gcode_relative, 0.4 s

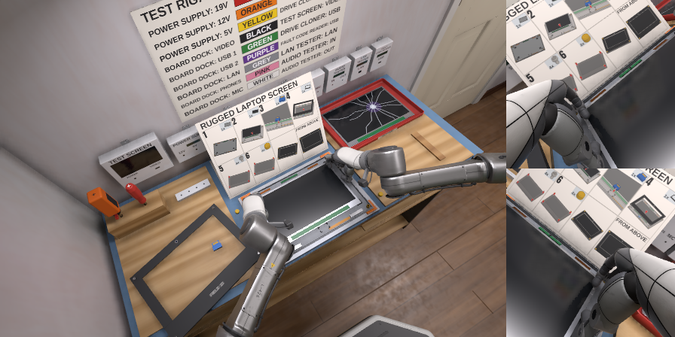R 710 -125 824, 9 11 -99, 97 20 11, 25, tips 15 23 122, 17 82 123, 6 47 80, -11 43 72. L 710 177 824, 9 -12 -99, -97 21 -11, 25, tips 15 -23 122, 17 -81 123, 7 -47 80, -11 -44 71. Base. Camera 339 297 1726, 51 -17 -85, -46 -88 -10

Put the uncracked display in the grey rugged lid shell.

T1 G91 G1 X-1.4 Y-2.7 Z-0.1 A0.0 B0.0 C0.0 S22.7
T1 M100 (thumb) -0.3 -2.9 0.4
T1 M100 (index) -0.9 -0.4 0.5
T2 G91 G1 X-2.1 Y3.8 Z-0.1 A0.0 B0.0 C0.0 S22.6
T2 M100 (thumb) -0.6 1.5 0.7
